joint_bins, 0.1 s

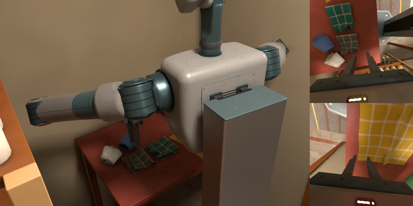R joints 72 54 -120 126 -131 78 -17, 389 -354 68, 2 -26 -96, 98 20 -4, 40. L joints 69 45 -93 138 -109 89 11, 369 180 194, -7 0 -100, -99 -14 7, 39. Torso joints 874. Base. Camera -601 459 980, 80 -33 -50, -41 -91 -7

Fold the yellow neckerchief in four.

129 130 126 127 128 126 121 80 128 128 128 128 128 128 128 77 128 128 128 128
